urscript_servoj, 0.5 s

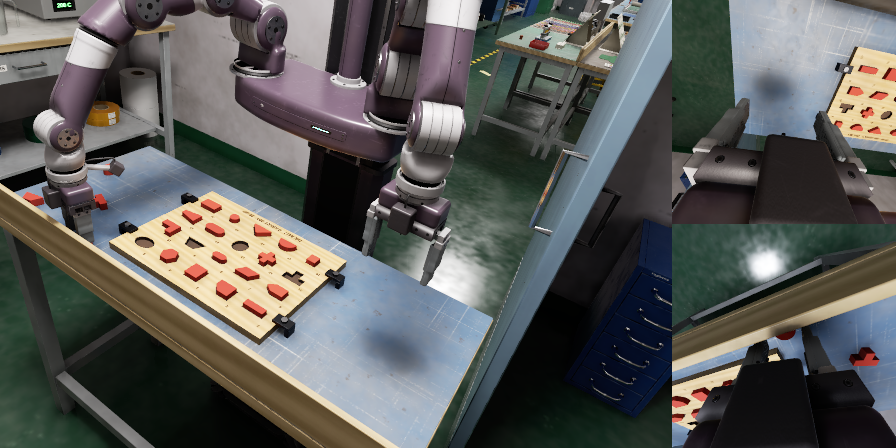R joints 7 61 23 65 0 32 4, 526 -244 51, -1 0 -100, -18 -98 0, 49. L joints 32 25 14 110 0 30 -32, 372 381 235, 1 0 -100, 0 -100 0, 94. Torso joints 798. Base. Camera 953 564 682, -74 -39 -55, -54 83 15
servoj([0.1197, 1.0677, 0.4023, 1.1309, 0.0008, 0.5510, 0.0651]) # right
rq_move(122) # right
servoj([0.5555, 0.4405, 0.2477, 1.9223, 0.0065, 0.5223, -0.5609]) # left
rq_move(0) # left
set_torso([0.798])
set_base([0.000, 0.000, 0.0000])

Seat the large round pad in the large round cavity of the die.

servoj([0.1192, 1.1256, 0.4012, 1.0927, 0.0012, 0.5325, 0.0653]) # right
set_base([0.000, 0.000, 0.0001])
